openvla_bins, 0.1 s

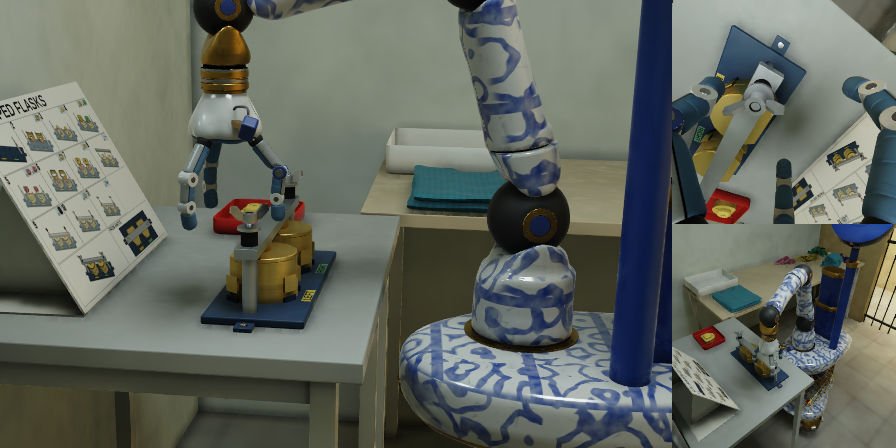R -139 -20 1221, -1 97 24, -99 -4 10, 115, tips 0 -65 147, 56 33 147, -58 33 147. Base. Camera 420, 2 -97 -24

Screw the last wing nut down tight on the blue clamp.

126 128 128 128 128 128 225 128 128 128 128 128 128 128 128 128 128 128 128
